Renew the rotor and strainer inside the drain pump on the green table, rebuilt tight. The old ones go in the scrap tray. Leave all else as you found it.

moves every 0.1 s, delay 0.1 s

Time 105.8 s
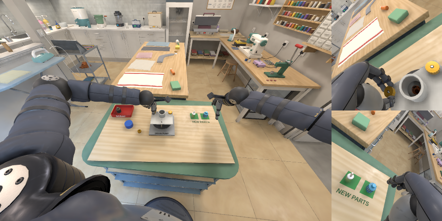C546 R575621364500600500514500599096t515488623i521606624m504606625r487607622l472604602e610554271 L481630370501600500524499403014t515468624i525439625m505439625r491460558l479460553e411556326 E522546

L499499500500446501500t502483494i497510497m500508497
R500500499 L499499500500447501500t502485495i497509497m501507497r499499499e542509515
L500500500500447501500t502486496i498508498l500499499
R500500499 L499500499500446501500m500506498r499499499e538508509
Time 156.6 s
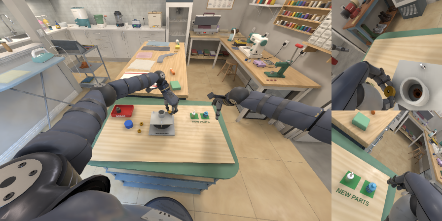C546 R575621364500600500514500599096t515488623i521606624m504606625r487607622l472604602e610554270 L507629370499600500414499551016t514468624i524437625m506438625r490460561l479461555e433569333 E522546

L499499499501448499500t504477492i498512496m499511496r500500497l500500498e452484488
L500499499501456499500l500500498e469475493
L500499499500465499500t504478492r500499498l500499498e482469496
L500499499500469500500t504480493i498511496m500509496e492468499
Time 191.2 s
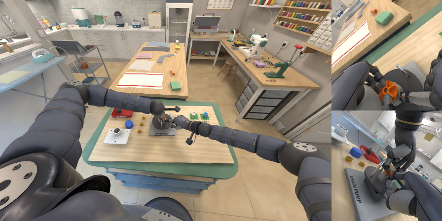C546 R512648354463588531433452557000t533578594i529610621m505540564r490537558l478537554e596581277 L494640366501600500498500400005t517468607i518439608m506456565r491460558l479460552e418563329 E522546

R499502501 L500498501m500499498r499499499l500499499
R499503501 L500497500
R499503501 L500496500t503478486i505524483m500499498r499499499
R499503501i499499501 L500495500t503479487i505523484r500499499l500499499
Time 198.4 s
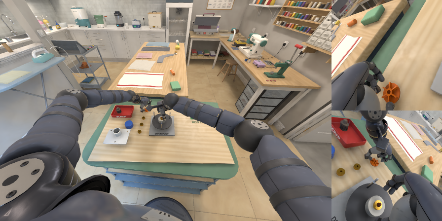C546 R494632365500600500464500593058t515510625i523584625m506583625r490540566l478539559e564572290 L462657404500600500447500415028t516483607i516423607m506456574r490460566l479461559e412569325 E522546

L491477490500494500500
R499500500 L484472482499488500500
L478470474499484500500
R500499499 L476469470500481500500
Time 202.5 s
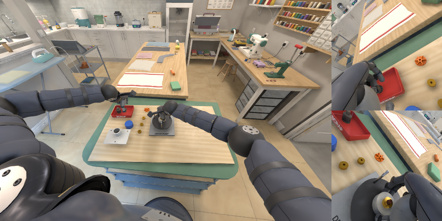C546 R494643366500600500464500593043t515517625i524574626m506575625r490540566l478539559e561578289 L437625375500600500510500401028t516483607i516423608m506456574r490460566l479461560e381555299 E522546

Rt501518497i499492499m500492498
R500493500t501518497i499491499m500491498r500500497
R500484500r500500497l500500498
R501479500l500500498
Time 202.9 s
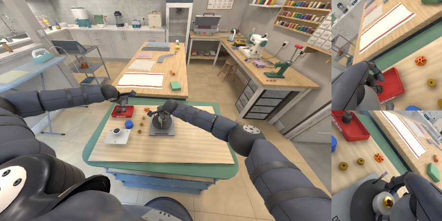C546 R494639366500600501464500593040t515518624i524574626m506574625r491540562l479540556e562576290 L437625375500600500510500401028t516483607i516423608m506456574r490460566l479461560e381555299 E522546

R501479499i499491498r500500497l500500498
R502477499r500500497l500501498
R506474499499501500500
R519475496499503500500r499501498l500501498
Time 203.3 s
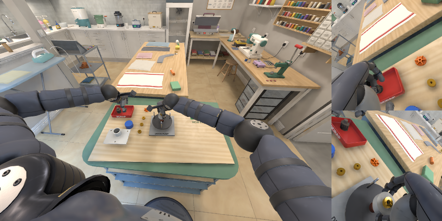C546 R495629366500600500464500593040t515518624i524573626m506574625r491540558l479541553e565570291 L437625375500600500510500401028t516483607i516423608m506456574r490460566l479461560e381555299 E522546

R534479492500506500500
R546491490500508500500e542498490
R551503488500508500500r500501499l500501498
R549518488500507500500
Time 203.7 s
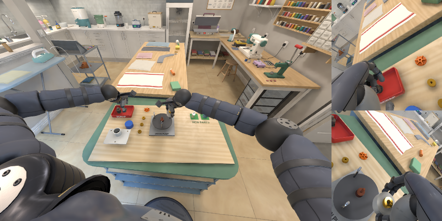C546 R510624362500600500473500596040t515518624i524573625m506574625r490541557l478541552e577568288 L437625375500600500510500401028t516483607i516423608m506456574r490460566l479461560e381555299 E522546

R544528490499507500500
R535538492499506500500r500502499
R527545494500505500500 L499500500
R518547496500503500500
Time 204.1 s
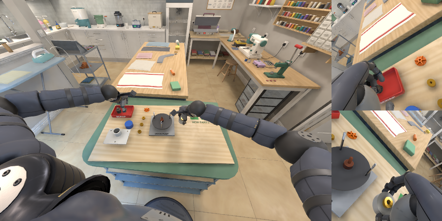C546 R529641358500600500483500599040t515518624i524573625m506574625r490543556l478542551e592576280 L437625375500600500510500401028t516483607i516423608m506456574r490460566l479461560e381555299 E522546

R511544498
R505534499500501500500
R501522499
R500511499
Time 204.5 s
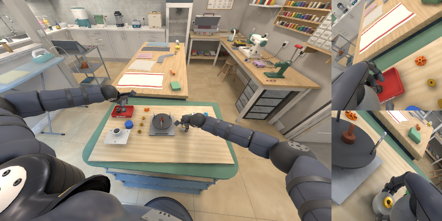C546 R532656357500600500485500599040t515518624i524573625m506574625r490543556l478542550e591584278 L437625375500600500510500401028t516483607i516423608m506456574r490460566l479461560e381555299 E522546

hold
hold
hold
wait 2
R500500500500501500500t501511498i499495499m500495498 L513498498500503500500t501494500i501505500
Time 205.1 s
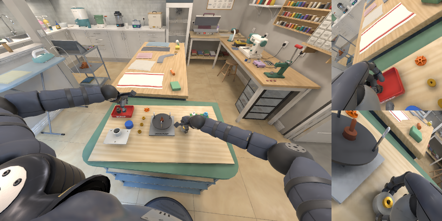C546 R532657357500600500485500599040t515518624i524573625m506574625r490543556l478542550e591584278 L437625375500600500510500401028t516483607i516423608m506456574r490460566l479461560e381555299 E522546

R500500500500502500500t500502500i500499500m500499500 L526498496500507500500
R500500500500503500500t500499500i500501500m500501500e499501500 L539500494500509500500i501505500e513496518
R500498500500503500500t500498500i500502500m500502500e499502500 L547503492500511500500i500505500e518495523
R500489500t500497500i500504500m500504500 L552504491500512500500i500505500
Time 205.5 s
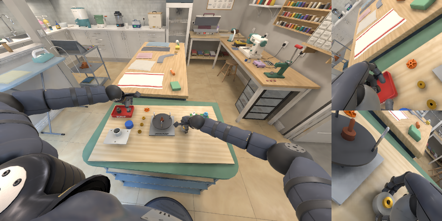C546 R532657357500600500488500599043t515517625i524575626m506575626r490543556l478542550e590585278 L450625373500600500499500400020t517477607i517428608m506456574r490460566l479461560e386554306 E522546

R501479501t500494500i500507500m500506500r500499501l500499501 L552506491500513500500
R505473507t500493500i500508500m500507500r500499502l501497503 L551506491500513500500t500500499i501503499m500500499
R510474515500501500500t500495500r500498506l500499504 L550507491500512500500t501491497i502510496m500500497r500500498l500499498
R519478527500503500500t500498500r500499504l501498504 L550509492500512499500t500498500i500501500m499500500r499500500l501500500e530501525
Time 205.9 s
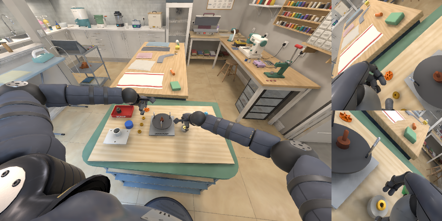C546 R533649358500600500489500599055t515511625i524581626m506581625r490542557l478541552e592581279 L470627370499600500482500402017t517477607i517433607m506456574r490460566l479461560e394554315 E522546

R526482538500504500500r500497504l500499505 L548511493500512499500t501492498i501506498m500500499r500500499l500500499e531500524
R530486543500504500500r500499505 L539512494500509500500t500502501i499494502m500500502r500500501l500500501
R530491542500504500500l500500503 L528512495500507500500
R525495536500504500500l501500502 L514507497i499495502
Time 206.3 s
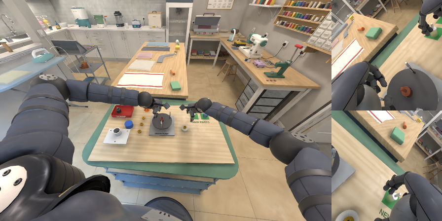C546 R545640375500600500495500600059t515509625i524584626m506584625r490540564l478539558e585575284 L491632366499600500465500406010t518471605i518436606m506456573r490460565l478461559e409556325 E522546

R518500527501503500500
R509501515r500500501
hold
hold
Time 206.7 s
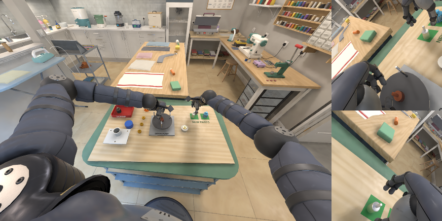C546 R552640385500600500498500600059t515509625i524584626m506584625r490540566l479539559e579575286 L494634366500600500463500407014t517474606i517433608m506456574r490460566l478461559e411556326 E522546

hold
hold
R500500500
L499500501
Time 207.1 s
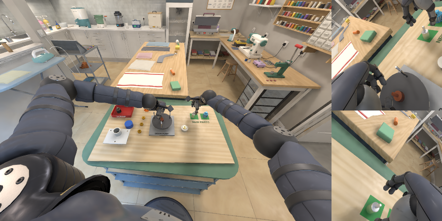C546 R552640385500600500498500600059t515509625i524584626m506584625r490540566l479539559e578575287 L493633366500600500463500407014t517474606i517433608m506456574r490460566l478461559e410556326 E522546

hold
hold
hold
L500510499
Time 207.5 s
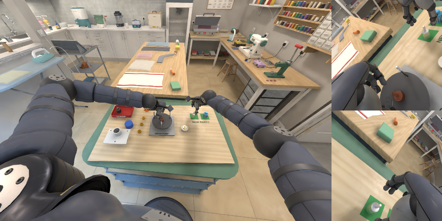C546 R552640385500600500498500600059t515509625i524584626m506584625r490540566l479539559e578575286 L493634366500600500463500407014t517474606i517433608m506456574r490460566l478461559e410556326 E522546

L500520499
L501520499
L500515500
L500508499
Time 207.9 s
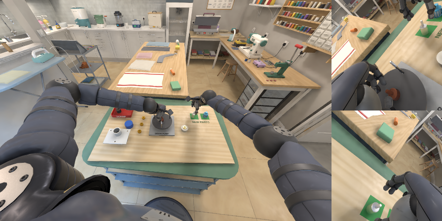C546 R552640385500600500498500600059t515509625i524584626m506584625r490540566l479539559e578575286 L493641366500600500463500407014t517474606i517433608m506456574r490460566l478461559e412560326 E522546

hold
hold
hold
Lt500496500i500504500
Lt500495500i500505500
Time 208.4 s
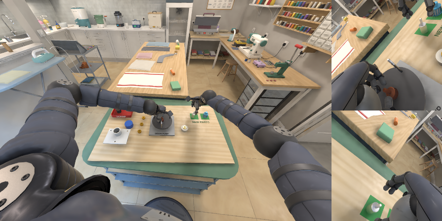C546 R552640385500600500498500600059t515509625i524584626m506584625r490540566l479539559e578575287 L493642366500600500463500407014t517474606i517433608m506456574r490460566l478461559e412560326 E522546

L500500500i500505500
Li501505500
Li501505500
Lt500498500i501505500
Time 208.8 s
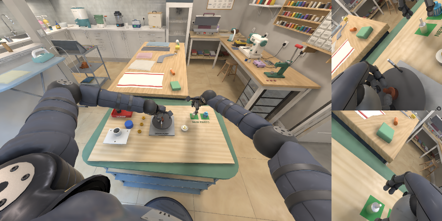C546 R552640385500600500498500600059t515509625i524584626m506584625r490540566l479539559e578575286 L493642366500600500463500407006t517469606i518439608m506456574r490460566l478461559e412560326 E522546

Lt500497500i500505500
Lt500497500i500505500
Lt500496500i500505500
Li501505499
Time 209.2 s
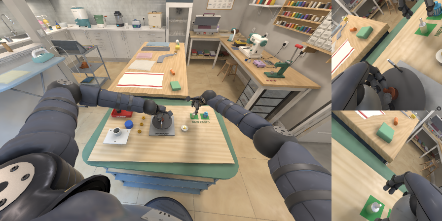C546 R552640385500600500498500600059t515509625i524584626m506584625r490540566l479539559e578575286 L493642366500600500463500407001t517466606i518444608m506456574r490460566l478461559e412560326 E522546

Lt500500499i500501499
Lt501498498i501503497m500500499r500500499l501500499
Lt501496497i501505496m500500497r500500497l501500497
Lt501495497i501506497
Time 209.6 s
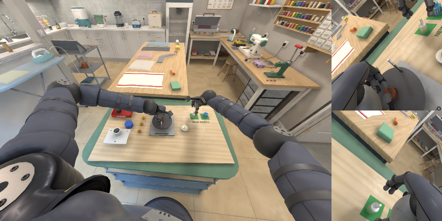C546 R552640385500600500498500600059t515509625i524584626m506584625r490540566l479539559e578575286 L493642366500600500463500407000t518465606i519446608m506456574r490460565l479461559e412561326 E522546

L500498500t500494497i501506497m500500497r500500497
L500491500t500494498m500500497r500500497l500500498
L500483500i501506497m500500497l501500498
L500478499m500500497r500500497l501499498
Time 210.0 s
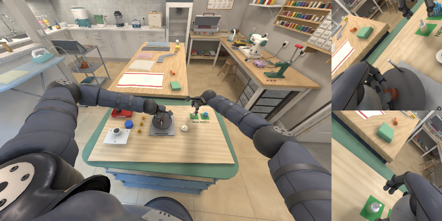C546 R552640385500600500498500600059t515509625i524584626m506584625r490540566l479539559e578575286 L493641366500600500463500407000t517465606i519446608m506456570r490460562l479461556e412560326 E522546

L499474500m500500497r500500497l500499498e495485498
L494465503500499500500e491481496
L488459505500498500500m500500497r500499497l500500498e486481491
L477462509500495500500e480485487
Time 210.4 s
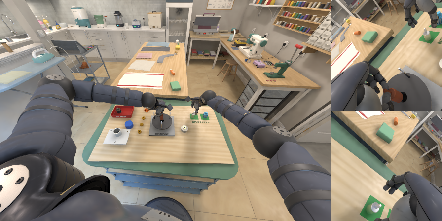C546 R552641385500600500498500600059t515509625i524584626m506584625r490540566l479539559e578576286 L492627367500600500464500407000t517464606i519446608m507456567r490460558l479460553e407553324 E522546

L467468514499493500500m500500497l500499498e477489484
L460479519499491500500e477493483
L455491520500490500500m500499498r499499499e479500483
L454500521500489500500e481503484
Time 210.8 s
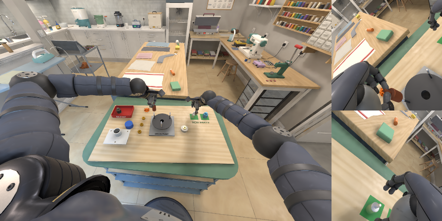C546 R552640385500600500498500600059t515509625i524584626m506584625r490540566l479539559e578575287 L477616374500600500475500403000t517464606i519446608m507456563r490459557l478459551e397550316 E522546

L454506521500489500500e483504485
L455511520500490501500e486505487
L456513520500490501500e490505490
L457516520500490500500e492505492
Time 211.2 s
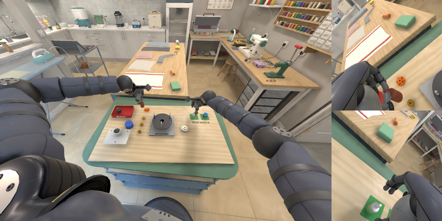C546 R552640385500600500498500600059t515509625i524584626m506584625r490540566l479539559e578575286 L457619383500600499491499400000t517464606i519446608m507455563r490458556l478459551e390552311 E522546

L457519520501490500500e493506493
L458521519501491500500e496506496
L459523518500491500500e498505498
L460525517500491501500
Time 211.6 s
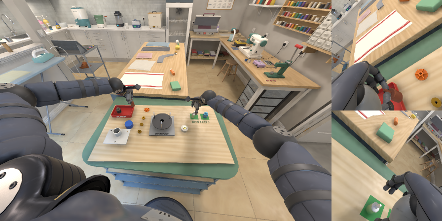C546 R552640385500600500498500600059t515509625i524584626m506584625r490540566l479539559e578575286 L438627392501600500506500400000t517464606i519446608m507455563r490458556l478459551e389554309 E522546

L464526516501492501500
L475525512501494500500
L485521507500496500500
L494512502
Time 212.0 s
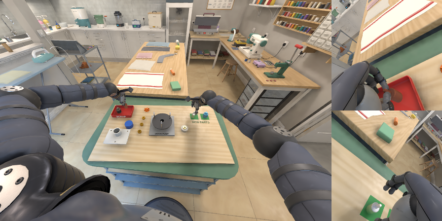C546 R552640385500600500498500600059t515509625i524584626m506584625r490540566l479539559e579575286 L424639398500600500516500401000t517464606i519446608m507455563r490458556l478459551e391557310 E522546

hold
hold
hold
hold
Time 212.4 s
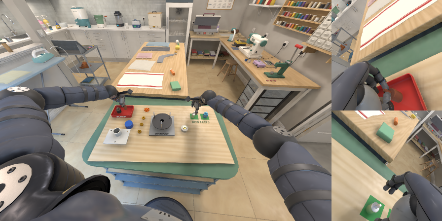C546 R552640385500600500498500600059t515509625i524584626m506584625r490540566l479539559e578575287 L423641398500600500517500402000t517464606i519446608m507455562r490458556l478459551e391557311 E522546

hold
L501507500
L501514500
L501516500
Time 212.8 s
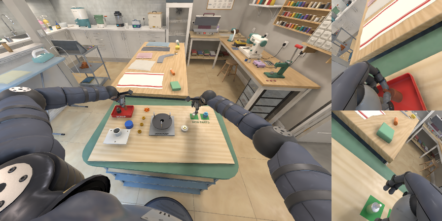C546 R552640385500600500498500600059t515509625i524584626m506584625r490540566l479539559e578575287 L423644398500600500517500402000t517464606i519446608m507455562r490458556l478459551e392558312 E522546

L501514500
L500511500
L500509499
L500505499
